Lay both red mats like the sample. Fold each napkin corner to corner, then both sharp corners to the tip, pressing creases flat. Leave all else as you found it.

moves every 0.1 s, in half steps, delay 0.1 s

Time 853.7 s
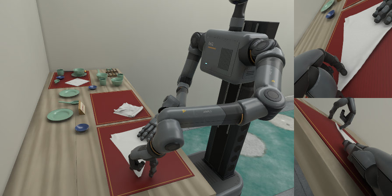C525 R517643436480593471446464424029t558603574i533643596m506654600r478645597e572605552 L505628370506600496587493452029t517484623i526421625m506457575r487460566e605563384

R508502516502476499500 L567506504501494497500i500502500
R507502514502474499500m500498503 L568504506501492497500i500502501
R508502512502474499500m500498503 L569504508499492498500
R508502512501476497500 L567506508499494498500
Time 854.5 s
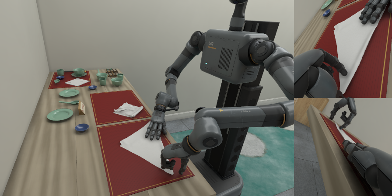C525 R522643442492594466477465409028t558603574i533643596m506654600r478645597e550593566 L533628374505600497592494461029t517485623i526422625m506457575r487460566e637559377

R508502507502474499500m500496504 L570506518500494496500
R507502505501474497500m500497503 L568506519500492496500i500503499
R507502505501476497500m500496504 L569510521502492504500
R509502504502476499500i500499501 L571514520506494517500
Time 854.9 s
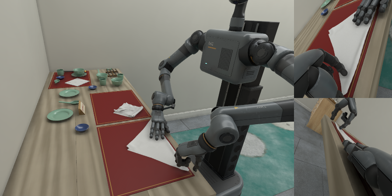C525 R524643443498594465495465407028t558603574i533643596m506653601r478644597e537583568 L546628378506600497594493466029t517485623i526422625m506457575r487460566e650551376

R509502504502478499500 L568516519511496526500
R505502502502484499500 L556518517512498528500
R503502501502490499500 L532512511511500530500t500499500
Rm500496504 L512508505512500532500t500495500i499505500m500500499r500500499
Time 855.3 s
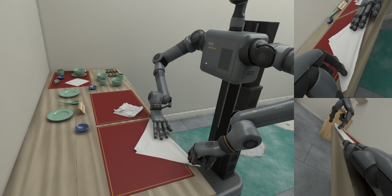C525 R526644444504594465509465407028t558603574i533642597m506653601r478644597e527572565 L559630382488599503594512470028t517485623i526423625m506457575r487460566e663541379

L500506504513500534500i500504500m500500501r500500501
L498506501513500534500i500504500
R503502501 L500504500509500531500t500497500i500503500m500499500r500499500
L498502501506500524500t500499500i500501500r500500499
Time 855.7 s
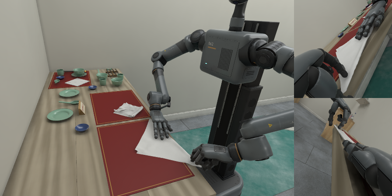C525 R526643445505593465511465407027t558603574i533642597m506653601r478644597e525570564 L559632384464592512588538472022t517480623i526427625m506457575r487460567e673555388

L496502500505500515500t500497500i500504500r500500499
Ri500501500 L494500501t500496500m500500501r500501500
Rm500497504 L495498503i500504500r500500501
L495496503t500496500i500504500
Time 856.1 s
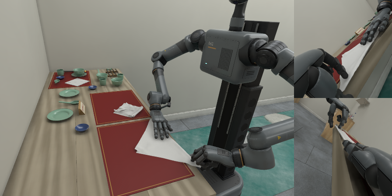C525 R526644445505594465510465407028t558603574i533643597m506653601r478644597e525570564 L558632384452587515582550474018t517478623i526431625m506456574r487460566e676567396

Ri500500499 L495496503t500496500
Ri500501498 L495494503i500504500
L496490502t500495500i500504500
Ri500501498 L496486502i500504500
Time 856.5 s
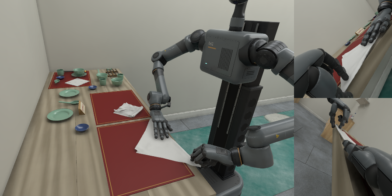C525 R526644445505593465510464407028t558603574i533642597m506653602r478644597e525570565 L557631384453587515583550474011t517473623i525435625m506456575r487460567e676566395

R501504497 L495488503t500496500i500504500
L494492501t500496500i500504500
Ri500502497m500497503 L494496501t500496500i500504500
R501504497504500500500 Lt500496500i500504500
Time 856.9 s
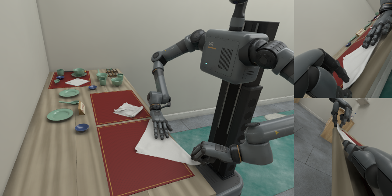C525 R526643445505593464510464407027t558603574i533642598m506653602r478644597e525570564 L556628385453587515583550473004t517468623i525440625m506456575r487460567e675565394

Ri500502496 L498500501t500496500i500504500
Ri500502496 Lt500496500i500504500
Ri500502495 L496490500499500498500t500496500i500504500
Ri500503493 L492476502496500493500t500496500i500505500
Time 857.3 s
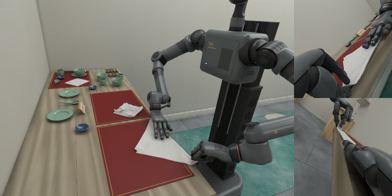C525 R526644445505594465511465407028t558603574i533642597m506653601r478644597e525570564 L556628385453587515583550473000t517464623i524444625m506456575r487460567e675565393

Ri500503495 L484456504495500485500t500496500i500505500e478412448
Ri500500501 L473438505494500479500t500496500i500505499e454368431
Ri500498504 L463432510493502477500t500494500i499506498
R502502499i500497505 L454432512492502475500t500493499e425372455
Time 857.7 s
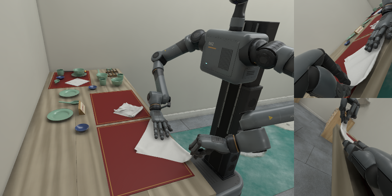C525 R526644445505594465511465407030t558603574i534646592m506653601r478644597e525570564 L552619386462592512587540472000t517462624i524447626m506456575r487460567e670547383

L447438511492500475500t501494498m500500499e437434474
L439446513492498475500t501490496i499511496m500500497r500500498e452504482
L431458515492498475500t502486495i499514495r500500497
L423470517492498475500m500500497
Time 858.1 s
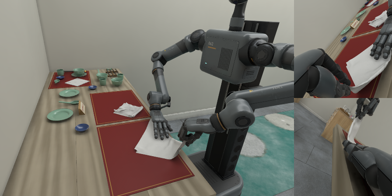C525 R526644445505594465511465407028t558603574i533643596m506653601r478644597e525570564 L542606388480598506593521469000t516461624i524448625m506456574r487460567e657533376

L419482521492498475500i499513495m500500497r500500497
Rm500496505 L416492525490500476500i499513495m500500497r500500497
L421504525491500478500m500500497
L422518524491500478500m500500497r500500497
